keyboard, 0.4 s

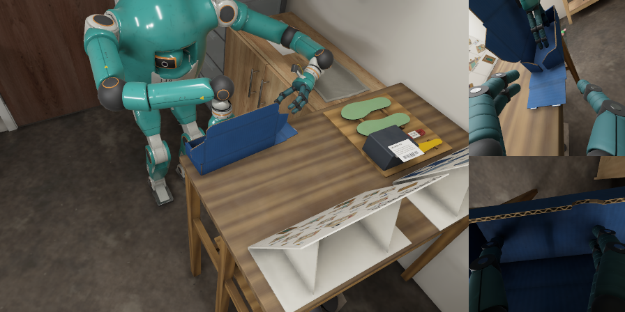R 18 839 774, 6 99 -9, 90 -1 45, 126, tips 0 -76 145, 12 75 146, -12 74 147. L 231 791 953, -60 43 -68, -44 52 73, 87, tips 0 56 146, 12 -48 147, -12 -49 147. Base. Camera 1716, 5 74 67, 100 -7 0

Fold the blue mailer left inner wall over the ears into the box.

R> x8 thumb 0 1 0 L> a3 f47 w18 k12 e6 l6 x29 thumb 0 -11 0 index 0 14 0 middle 0 14 0
